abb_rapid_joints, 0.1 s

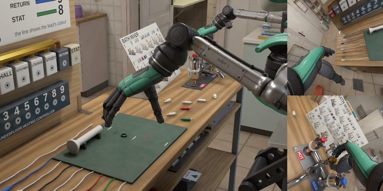R joints 98 77 -93 60 119 -56 -59, 554 -576 161, 17 -11 -98, 86 50 9, 27, tips 15 26 124, 24 67 125, 6 69 125, -10 40 59, -22 40 54. L joints 101 121 -69 130 82 -81 36, 312 493 273, 1 0 -100, -88 -47 -1, 96, tips 15 12 123, 21 -106 124, 4 -106 125, -13 -107 122, -28 -104 102. Torso joints 274. Base. Camera -101 1195 648, 45 -81 -36, -88 -48 0
T_ROB_R: MoveAbsJ [97.9,76.9,-93.1,60.3,119.3,-55.6,-59.0], vmax, fine, tool0;
T_ROB_R: g_MoveTo 26.9;
T_ROB_R: Set_thumb [15.3,26.0,124.4];
T_ROB_R: Set_index [24.1,66.8,125.0];
T_ROB_R: Set_middle [6.3,69.0,125.1];
T_ROB_R: Set_ring [-9.8,40.2,59.1];
T_ROB_R: Set_little [-21.6,40.4,53.7];
T_ROB_L: MoveAbsJ [100.8,121.5,-69.2,129.8,82.1,-81.0,36.5], vmax, fine, tool0;
T_ROB_L: g_MoveTo 96.0;
T_ROB_L: Set_thumb [15.0,12.0,123.1];
T_ROB_L: Set_index [21.1,-105.7,124.2];
T_ROB_L: Set_middle [4.0,-106.2,125.3];
T_ROB_L: Set_ring [-12.5,-106.9,121.5];
T_ROB_L: Set_little [-28.1,-104.4,102.2];
Set_torso [273.9];
Set_base [0.0,0.0,0.0];

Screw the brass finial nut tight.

T_ROB_R: MoveAbsJ [97.9,76.8,-93.1,60.2,119.3,-55.6,-58.8], vmax, fine, tool0;
T_ROB_R: g_MoveTo 27.9;
T_ROB_R: Set_thumb [15.3,25.3,124.4];
T_ROB_R: Set_index [24.2,68.0,125.0];
T_ROB_R: Set_middle [6.3,69.0,125.0];
T_ROB_R: Set_ring [-9.9,40.2,62.4];
T_ROB_R: Set_little [-21.2,39.8,55.6];
T_ROB_L: MoveAbsJ [100.8,121.4,-69.3,129.8,82.1,-80.9,36.5], vmax, fine, tool0;
